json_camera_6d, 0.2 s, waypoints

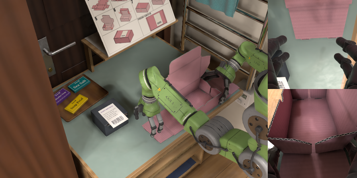R 342 11 1536, -69 73 2, -58 -56 60, 126, tips 18 -80 139, 18 74 143, -18 74 144, -18 -72 146. L 59 144 1384, -1 72 69, 55 58 -60, 92, tips 18 52 147, 18 -56 147, -18 -56 146, -18 54 147. Base. Camera 1140, -4 -71 -71
{"right": {"position": [0.342, 0.011, 1.536], "rotation": [-0.440, -0.401, -0.803, -0.576, -0.560, 0.596], "gripper": 0.126, "thumb": [0.018, -0.080, 0.139], "index": [0.018, 0.074, 0.143], "middle": [-0.018, 0.074, 0.144], "ring": [-0.018, -0.072, 0.146]}, "left": {"position": [0.059, 0.144, 1.384], "rotation": [0.833, -0.379, 0.402, 0.553, 0.579, -0.599], "gripper": 0.092, "thumb": [0.018, 0.052, 0.147], "index": [0.018, -0.056, 0.147], "middle": [-0.018, -0.056, 0.146], "ring": [-0.018, 0.054, 0.147]}, "base": [0.000, 0.000, 0.000]}

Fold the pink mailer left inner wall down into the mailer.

{"right": {"position": [0.343, 0.014, 1.537], "rotation": [-0.438, -0.402, -0.804, -0.577, -0.560, 0.595], "gripper": 0.123, "thumb": [0.018, -0.081, 0.139], "index": [0.018, 0.062, 0.148], "middle": [-0.018, 0.057, 0.148], "ring": [-0.018, -0.044, 0.151]}, "left": {"position": [0.058, 0.148, 1.385], "rotation": [0.817, -0.391, 0.425, 0.577, 0.559, -0.595], "gripper": 0.123, "thumb": [0.018, 0.070, 0.147], "index": [0.018, -0.072, 0.147], "middle": [-0.018, -0.072, 0.146], "ring": [-0.018, 0.072, 0.147]}, "base": [0.000, 0.000, 0.000]}
